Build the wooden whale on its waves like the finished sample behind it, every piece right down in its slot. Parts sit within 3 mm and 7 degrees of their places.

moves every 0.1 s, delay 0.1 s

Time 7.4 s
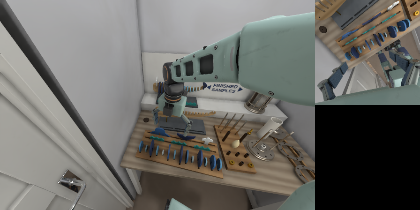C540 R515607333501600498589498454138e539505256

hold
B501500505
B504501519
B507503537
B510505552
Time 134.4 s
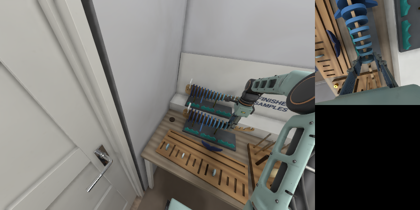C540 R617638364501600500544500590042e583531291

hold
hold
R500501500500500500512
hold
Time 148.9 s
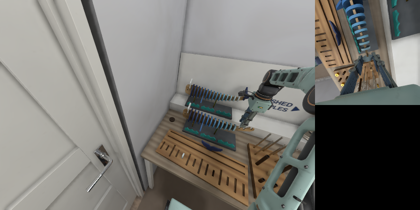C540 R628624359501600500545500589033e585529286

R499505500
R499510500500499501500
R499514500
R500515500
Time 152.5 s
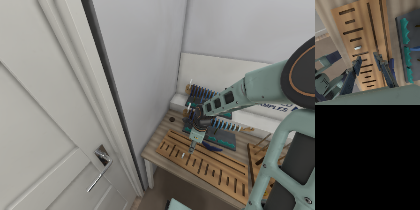C540 R549651333501600500550500586046e555512277

R477516492500501501500
R488510496
hold
hold
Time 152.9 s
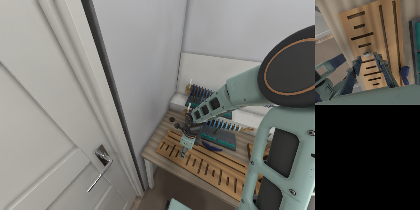C540 R540657330500600500551500586046e551514281

hold
hold
R500507500
R499515500
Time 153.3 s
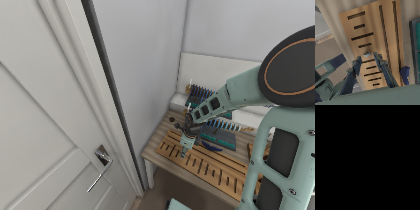C540 R540657330500600500551500586046e551514281

R499520500
R499520500500500500477
R499513500
R500505500
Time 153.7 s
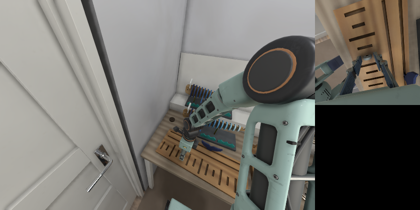C540 R540666330500600499551501586042e551518288

hold
hold
R500499500
R500497500
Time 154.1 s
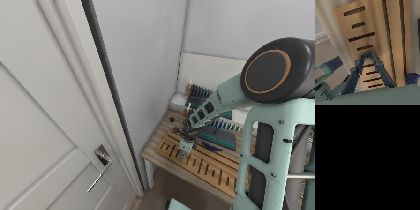C540 R540666330500600500551500586029e551519289

R500491500500500500490
R502483500
R511474503
R522468506500499500500
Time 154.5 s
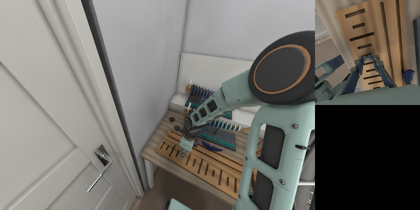C540 R541661330500600500551500586029e551516285

R533468509
R540472511500499500500
R545475513
R547478514499499499500
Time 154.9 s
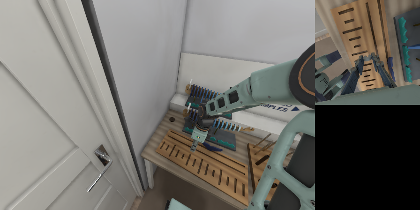C540 R556647334500600500550500587029e556512275

R547481514499498499500
R549482514
R550483513501499499500
R549484513501499499500
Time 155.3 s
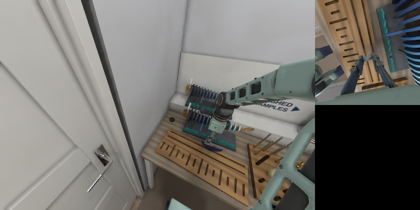C540 R577639340500600499548501588029e563512274

R549484514
R549485514500499500500
R549486514
R549486514500499499500
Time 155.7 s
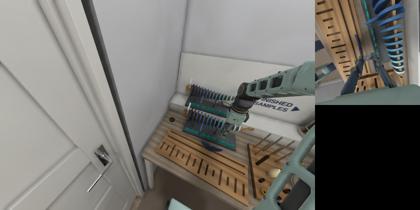C540 R598632346500600499547501588029e571515275

R549486514
R550487514500499499500
R550488514500498499500
R545489513
